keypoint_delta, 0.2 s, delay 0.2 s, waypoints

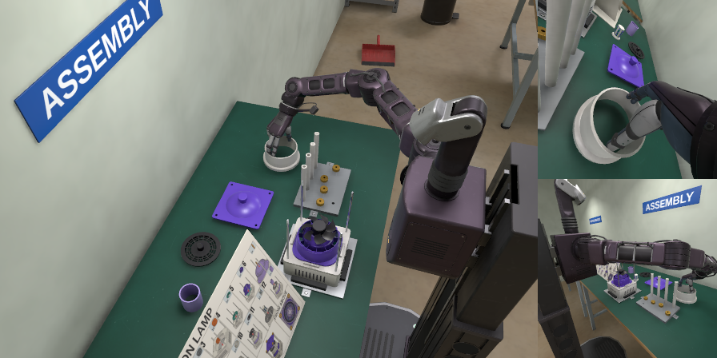R 5 1045 1088, 0 100 0, -66 0 -75, 79, tips 13 -4 105, 20 87 105, 6 86 106, -8 34 55, -18 33 50. Base. Camera 1124, -3 74 67, 100 3 0

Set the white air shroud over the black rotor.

R500498500503500504497500497t502475489i501512495m498523493r500500500l500500499 B500500500
